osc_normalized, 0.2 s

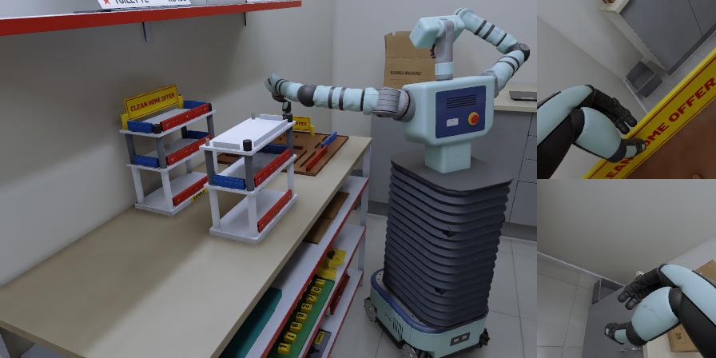R 456 -308 1219, 0 0 -100, 97 26 0, 29, tips 12 18 104, 18 60 106, 3 60 105. L 638 419 976, 0 0 -100, -71 71 0, 17, tips 13 -25 104, 18 -54 106, 4 -54 105. Base. Camera -1195 1139 1507, 87 -29 -40, -33 -94 -5

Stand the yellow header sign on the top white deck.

[0.000, 0.000, 0.000, 0.000, 0.000, 0.000, 0.26, 0.000, 0.000, 0.000, 0.000, 0.000, 0.000, 0.000, 0.000, 0.000, 0.003, -0.002, -0.025, 0.000, 0.000, 0.000, 0.58, 0.000, 0.000, 0.000, 0.000, 0.000, 0.000, 0.000, 0.000, 0.000, 0.000, 0.000, 0.000]
